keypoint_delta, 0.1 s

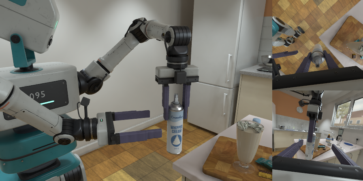R 41 293 602, 98 0 18, 18 0 -98, 128. L 126 294 660, 0 100 1, 99 0 14, 53. Camera 533, -1 30 96, 100 2 0

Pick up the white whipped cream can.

R526500504500500500500500500 L471495473489500499509499499
